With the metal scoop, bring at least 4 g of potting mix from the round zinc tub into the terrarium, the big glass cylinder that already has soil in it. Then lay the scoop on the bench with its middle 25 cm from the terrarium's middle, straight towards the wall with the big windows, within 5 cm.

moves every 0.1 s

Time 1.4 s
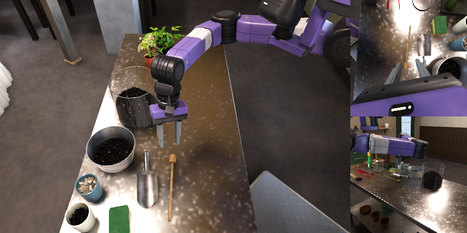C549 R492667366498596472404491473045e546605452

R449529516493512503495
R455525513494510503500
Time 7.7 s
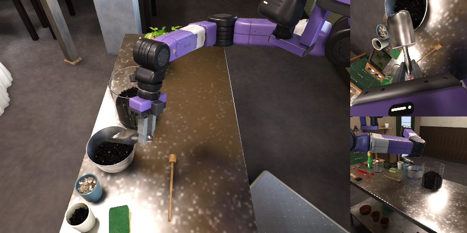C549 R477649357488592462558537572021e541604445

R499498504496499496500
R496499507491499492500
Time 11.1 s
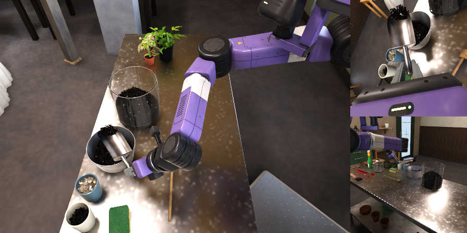C549 R464670342440577521569537562021e532606408

hold
hold
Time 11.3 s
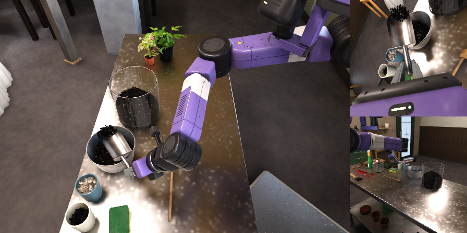C549 R464670342440577521569537562021e532606408

hold
hold
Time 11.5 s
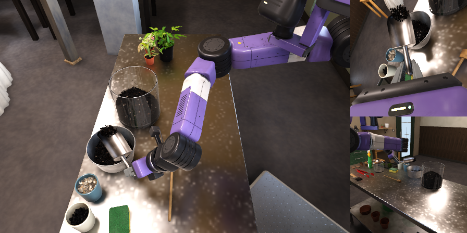C549 R464670342440577521569537562021e532606408

hold
hold
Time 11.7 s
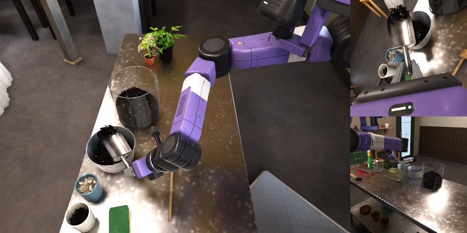C549 R464670342440577521569537562021e532606408

Re501505500
Re503515500
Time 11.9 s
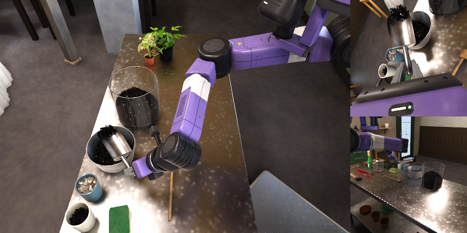C549 R464670342440577521570537562021e532607408

Re505523499
Re506525498
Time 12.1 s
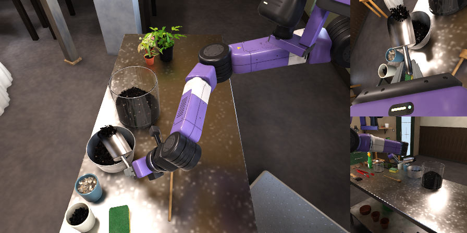C549 R464670342440577521570537562021e533612408

Re507524497
R500492505502503498500
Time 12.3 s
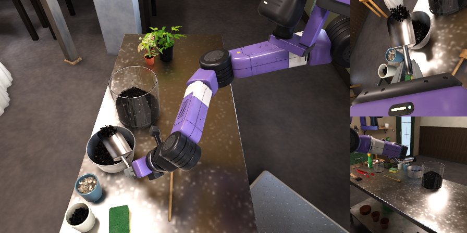C549 R464670343441578522570536561021e535617408

R500483510504506494500e494481489
R500473516505510489500e489459486
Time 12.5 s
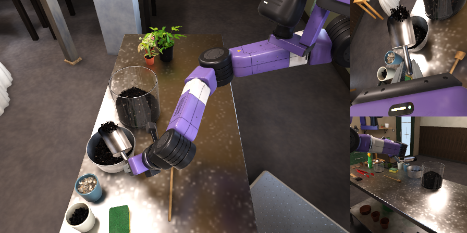C549 R463666345447580527576530558021e534614406

R499464522506513485500e491455482
R499459527504514483500e494461482
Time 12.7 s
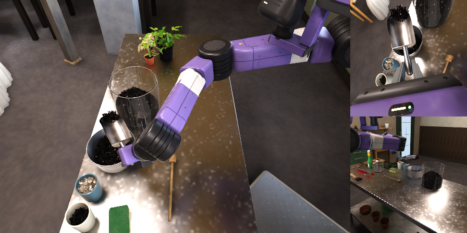C549 R463658351461585535584518551021e532604402

R500459531502514483500e497476483
R500463536498514485500e500489495
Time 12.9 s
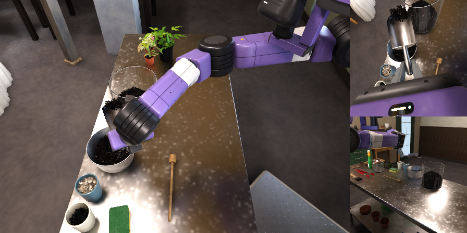C549 R463649358476589539591506541021e531598399

R501469539494513488500e500492509
R500473544491512492500e499487526
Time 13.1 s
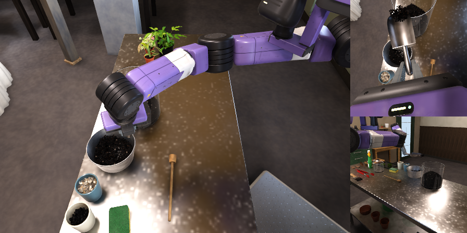C549 R462643366487593535595501532021e531597401

R500477546489511495500e499479539
R500479547488511497500e503476548
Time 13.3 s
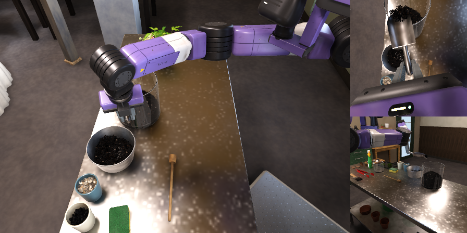C549 R462639377493596527597500524021e531592409

R499479545486511498500
R499480542482509499500
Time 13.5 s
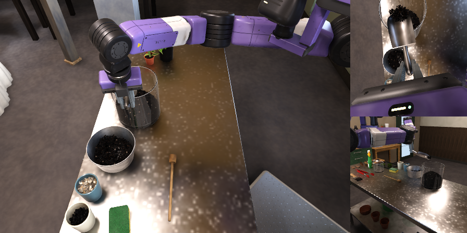C549 R461635386496599516599501516021e532588420

R499481538477507501500
R499482533474506503500
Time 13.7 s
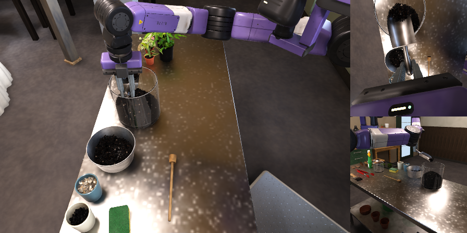C549 R461631394495600497599505511021e535590431

R498485528473505504500e522494557
R498486527473505504500
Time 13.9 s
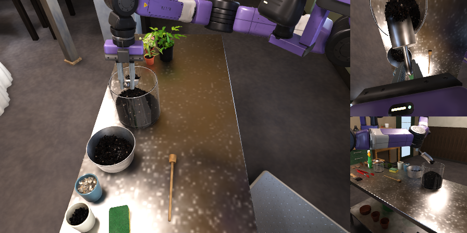C549 R460628400492597477599510505021e539590443

R498483530472506504500
R497484531470507504500
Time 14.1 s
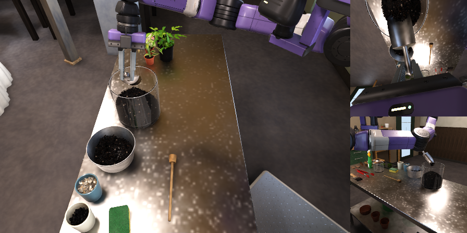C549 R459625406488589457599513498021e544592453

R497483534470509504500
R497483536471510504500
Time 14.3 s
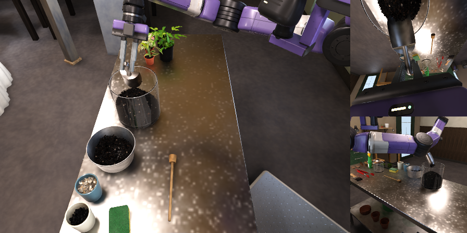C549 R458622414482577439598514488021e549598459

R496483538471511503500
R496487540470512502500
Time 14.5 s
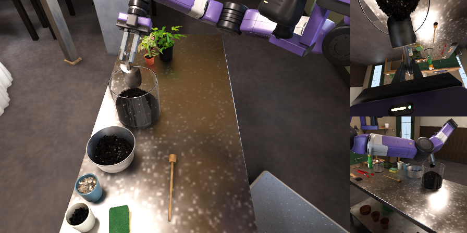C549 R457618422474561425597512477021e554604464

R496491542470513500500
R496497543470513499500
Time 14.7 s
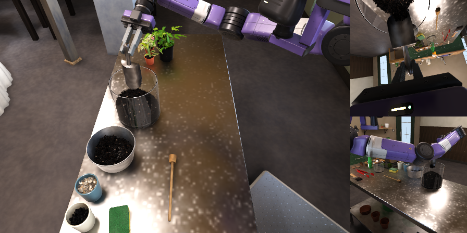C549 R456617432467543416594504465021e557609466

R496502543470513497500
R495508543471513495500
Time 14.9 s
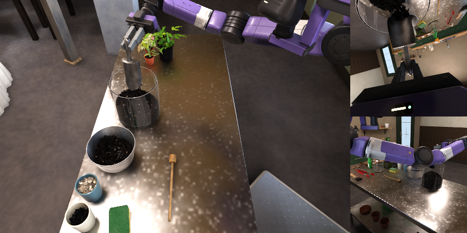C549 R455618439461529412591496458021e559614467

R495512541472513495500
R496514534476511495500
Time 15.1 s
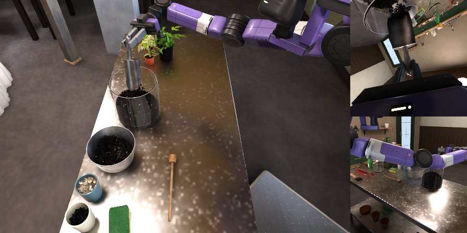C549 R454622450452508413585479451021e560617466

R498513526481509495500
R499507514489505496500
